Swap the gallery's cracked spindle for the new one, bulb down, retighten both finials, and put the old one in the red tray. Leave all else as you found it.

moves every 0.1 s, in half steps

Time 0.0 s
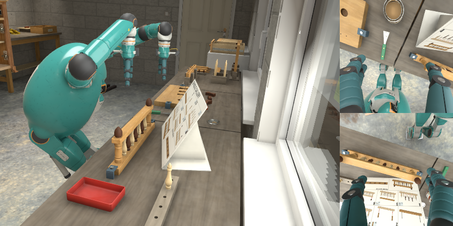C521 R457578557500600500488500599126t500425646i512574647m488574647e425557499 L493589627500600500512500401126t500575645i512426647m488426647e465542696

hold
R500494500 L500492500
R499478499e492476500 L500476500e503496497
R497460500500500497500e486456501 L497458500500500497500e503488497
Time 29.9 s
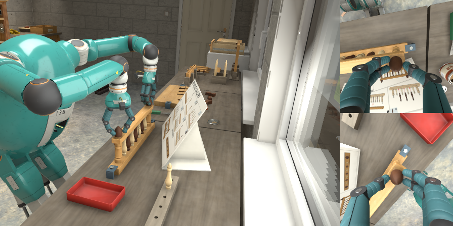C521 R458611493500600500404500471028t500476645i512522646m488521646e420563428 L479613584500600500552500585028t500523646i512478647m488478647e450553654

R500500500500618500500t500499500i500502500m500502500 L500500500500618500500i500498500
R500500500500618500500e500492500 L500500500500618500500e500498498
R500500500500618500500m500502500 L500500500502618500500
R500500498500618500500 L500500500502618500500
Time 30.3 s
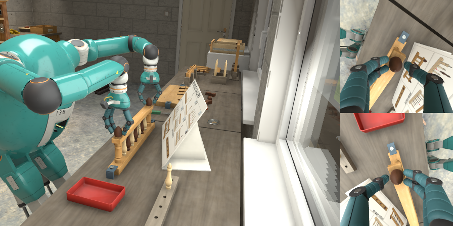C521 R458611492500600500411500546030t500476645i512523646m488523646e419562428 L479613584500600500597500524032t500525646i512476647m488476647e451554654

R500502498500618500500 L500502498500618500500
R500502498500618500500 L500500498500618500500
R498500500500618500500e500494500 L500500498500618500500e500498500
R498500500500618500500 L500500498500618500500
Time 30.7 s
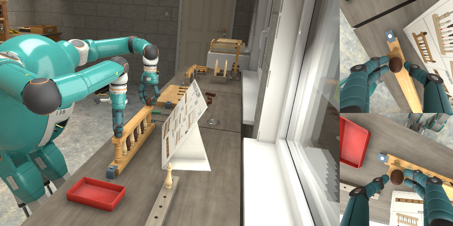C521 R457611492500600500480500598031t500475645i512523646m488524646e419562428 L479613584500600500580500440032t500525646i512476647m488476647e451555654

R498500500500618500500 L498500500500618500500
R498502500500618500500 L498500500500618500500
R500500500500620500500e500494500 L498500500500620500500
R500500502500620500500 L498500500500620500500
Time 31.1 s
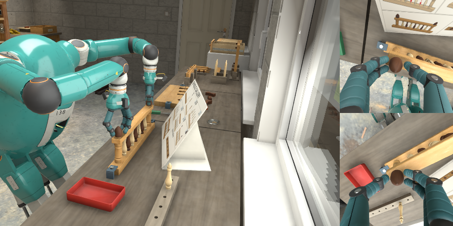C521 R457612492500600500564500577031t500475645i512523646m488524646e419561428 L479613584500600500503500400032t500525646i512476647m488476647e451556654

R500500502500618500500 L498500500500618500500
R498500502500618500500 L500500500500618500500e500498500
R500500500500618500500 L500500500500618500500
R500500500500618500500e500492500 L500500502500618500500
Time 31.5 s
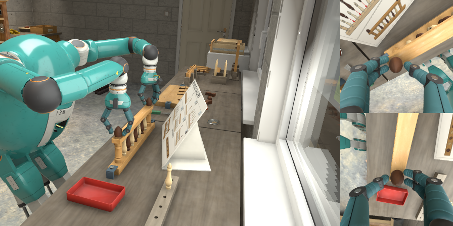C521 R457612493500600500599500487031t500475645i512523646m488524646e419561428 L479613584500600500417500444032t500525646i512476647m488476647e451556654

R500502502500618500500 L500502502500618500500
R500500502500618498500 L500500502500618500500
R502502500500618498500 L500500500500620500500e498498502
R502502500500620500500 L500500500500620500500
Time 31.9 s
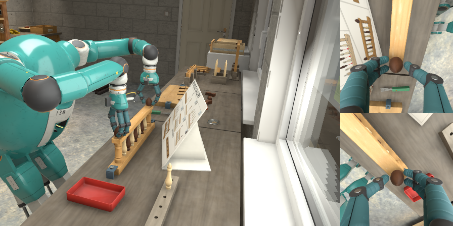C521 R457612493500600500553500415031t500475645i512523646m488524646e419560428 L479613584500600500404500529032t500525646i512476647m488476647e451557654

R500500500500612500500 L500500502500610500500
R500502500500568500500 L500502502500568500500
R500500500500524500500 L500500500500524500500
hold
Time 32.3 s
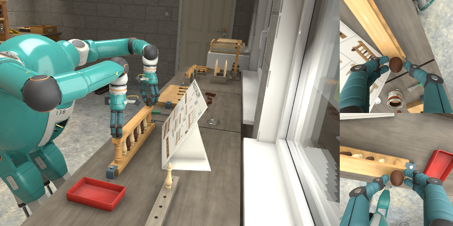C521 R457612493500600500502500400031t500475645i512523646m488524646e419560428 L479613584500600500432500574032t500525646i512476647m488476647e451557654

hold
Rt500503500i500497500m500497500 Lt500496500i500505500m500504500
Rt500504500i500496500m500496500 Lt500495500m500505500
Ri500496500 Lt500495500i500505500m500505500
Rt500504500i500496500m500496500 Lt500495500i500506500m500505500
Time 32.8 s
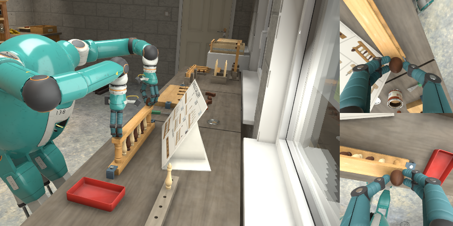C521 R457612493500600500502500400025t500478645i512520646m488521646e419560428 L479613584499600500432500573024t500521646i512480647m488480647e451557654

Rt500499500i500496500m500496500 Lt500499500i500501500m500505500
Ri500496500m500496500 Li500502500m500501500
R500500500500498500500t500503499i500498499m500499499 Lt500493497i500506497m500504498
R500500502500490500500t500510497i500494498m500494498 L500500500500490500500t500486495i500510496m500508497
R500500502500450500500t500516494i500490496m500490496 L500500500500450500500t500487495
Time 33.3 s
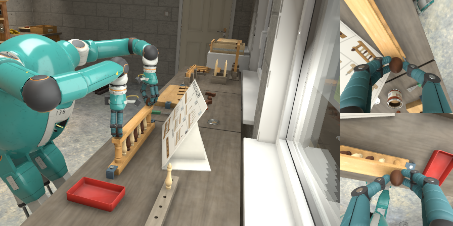C521 R457612493500600500505500400022t500479645i512518646m488519646e419560428 L479613584499600500430500571021t500520645i512482646m488482646e451557654

R500498500500406500500t500516494i500488496m500488496 L500498500500406500500
R500498498500386500500e500496498 L500498500500386500500m500508497e498492498
R500498500500382500500i500488496 L500498500500382500500i500509497
R498498500500382500500 L500498498500382498500t500488496
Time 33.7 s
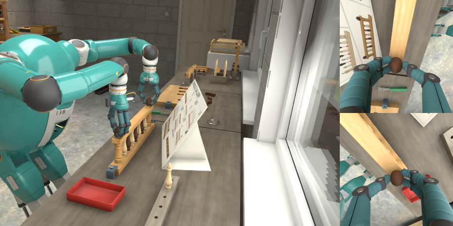C521 R457612493500600500574500433020t500481645i512517646m488518646e419561428 L478613584499600500400499501020t500519645i512482646m488483646e451556654

R500498500500382500500 L500498498500382500500i500510497
R500496500500382500500 L500498500500382500500t500487495m500509497
R500496500500382500500 L500496500500380500500e500492500
R500496500500380502500e500496500 L502496500500380500500
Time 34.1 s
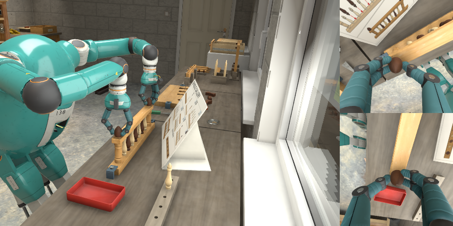C521 R457612492500600500599500515020t500481645i512517646m488518646e419562428 L479613584500600500436500423020t500519645i512482647m488483646e451556654

R500496500500380502500 L502496500500382500500
R500496500500382500500 L502496500500382498500t500486494i500511496m500510496
R500496500500382500500 L500496500500382498500t500484494i500512496m500511496
R500496500500382500500 L500496500498382500500
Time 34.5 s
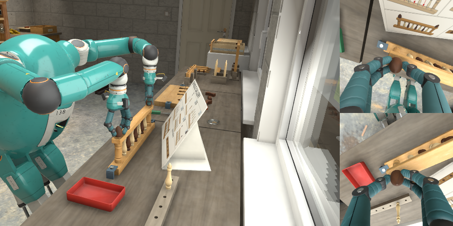C521 R457612492500600500550500586020t500481645i512517646m488518646e419562428 L479613584500600500520500402019t500519645i512482646m488483646e451555654

R500496500500382500500e500496500 L500496500498382500500
R500496500500382500500 L500496500500380500500
R500496500500380500500 L500496500500380500500e500492500
R500496500500382500500 L500496502500382500500
